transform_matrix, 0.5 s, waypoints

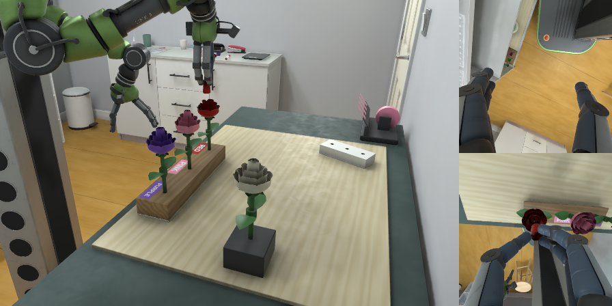R 413 -33 1093, 1 0 -100, -18 -98 0, 11, tips 0 -15 146, 12 12 146, -12 12 147. L 141 221 868, 15 0 -99, -99 0 -15, 126, tips 0 75 145, 12 -74 147, -12 -74 147. Base. Camera 481 -947 1308, -1 91 -42, 100 1 0
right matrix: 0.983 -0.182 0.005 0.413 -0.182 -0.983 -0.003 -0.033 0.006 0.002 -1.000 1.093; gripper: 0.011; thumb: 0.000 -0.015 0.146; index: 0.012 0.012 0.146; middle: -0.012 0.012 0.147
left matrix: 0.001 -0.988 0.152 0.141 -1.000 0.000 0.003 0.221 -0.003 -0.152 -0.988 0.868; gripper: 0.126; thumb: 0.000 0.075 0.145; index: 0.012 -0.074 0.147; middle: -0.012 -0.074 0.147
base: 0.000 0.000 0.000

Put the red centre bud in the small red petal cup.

right matrix: 0.985 -0.172 0.003 0.407 -0.172 -0.985 0.006 -0.027 0.002 -0.006 -1.000 1.086; gripper: 0.000; thumb: 0.000 -0.012 0.145; index: 0.012 0.010 0.146; middle: -0.012 0.009 0.146
left matrix: 0.001 -0.988 0.152 0.141 -1.000 -0.001 0.003 0.221 -0.003 -0.152 -0.988 0.868
